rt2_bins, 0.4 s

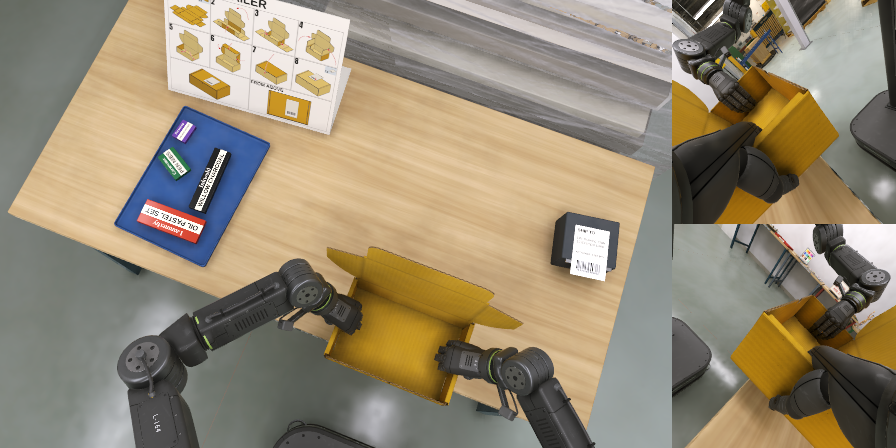R 457 -97 908, 0 -1 -100, -10 100 -1, 7, tips 13 30 105, 17 48 103, 3 51 104, -11 52 101, -24 52 92. L 459 144 901, 0 1 -100, 10 100 1, 5, tips 13 -28 104, 17 -46 104, 3 -45 104, -11 -44 102, -23 -45 92. Base. Camera 311 113 2165, 26 9 -96, 36 -93 1

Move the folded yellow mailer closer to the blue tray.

0 127 127 128 129 128 128 254 128 128 128 128 128 128 128 128 128 128 128 128 128 128 128 127 127 129 128 128 128 255 128 128 128 128 128 128 128 128 128 128 128 128 128 128 128 135 133 128
